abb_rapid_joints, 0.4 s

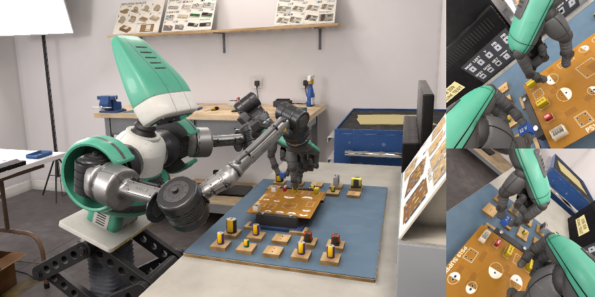R joints 101 18 -52 80 94 -89 -30, 570 27 939, 0 3 -100, 2 100 3, 20, tips 15 23 124, 15 71 126, 6 43 71, -10 41 61, -22 40 56. L joints 102 47 -55 126 64 -106 67, 509 122 939, 3 0 -100, -100 -1 -3, 5, tips 15 -32 124, 16 -58 126, 7 -45 63, -10 -42 56, -22 -42 52. Torso joints 95. Base. Camera 835 -1153 1282, -37 91 -20, 93 37 -3
T_ROB_R: MoveAbsJ [101.0,18.4,-51.8,79.5,94.1,-89.4,-29.6], vmax, fine, tool0;
T_ROB_R: g_MoveTo 19.8;
T_ROB_R: Set_thumb [14.8,22.6,124.2];
T_ROB_R: Set_index [15.3,71.4,125.9];
T_ROB_R: Set_middle [6.2,43.5,70.8];
T_ROB_R: Set_ring [-10.0,41.0,61.5];
T_ROB_R: Set_little [-21.5,39.8,56.1];
T_ROB_L: MoveAbsJ [102.1,46.7,-54.7,126.2,63.9,-105.9,66.9], vmax, fine, tool0;
T_ROB_L: g_MoveTo 4.6;
T_ROB_L: Set_thumb [15.0,-31.6,124.1];
T_ROB_L: Set_index [16.0,-57.5,125.8];
T_ROB_L: Set_middle [6.9,-44.9,63.1];
T_ROB_L: Set_ring [-9.6,-41.8,56.4];
T_ROB_L: Set_little [-21.7,-41.5,51.5];
Set_torso [95.3];
Set_base [0.0,0.0,0.0];

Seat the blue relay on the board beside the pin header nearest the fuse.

T_ROB_R: MoveAbsJ [100.2,27.4,-48.0,74.4,98.0,-95.4,-41.5], vmax, fine, tool0;
T_ROB_R: g_MoveTo 19.9;
T_ROB_R: Set_thumb [15.0,22.5,124.2];
T_ROB_R: Set_index [15.3,71.2,125.9];
T_ROB_R: Set_middle [6.2,43.3,73.5];
T_ROB_R: Set_ring [-10.1,40.4,65.6];
T_ROB_R: Set_little [-21.4,39.1,60.0];
T_ROB_L: MoveAbsJ [116.0,35.7,-71.4,123.6,66.6,-103.1,81.2], vmax, fine, tool0;
T_ROB_L: g_MoveTo 0.0;
T_ROB_L: Set_thumb [16.1,-41.8,121.5];
T_ROB_L: Set_index [17.8,-45.7,121.9];
T_ROB_L: Set_middle [6.9,-45.1,62.9];
T_ROB_L: Set_ring [-10.6,-42.8,55.4];
T_ROB_L: Set_little [-21.7,-41.5,50.5];
Set_base [0.1,0.0,0.0];
